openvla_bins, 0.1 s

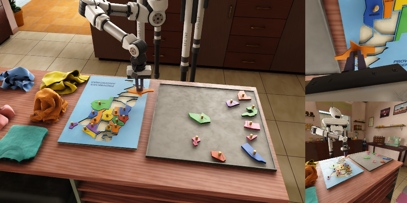R -65 -65 1294, 0 77 64, -100 1 -3, 9. Base. Camera 1631, 1 -77 -64

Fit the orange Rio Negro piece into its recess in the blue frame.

114 132 130 127 128 128 0 128 128 128
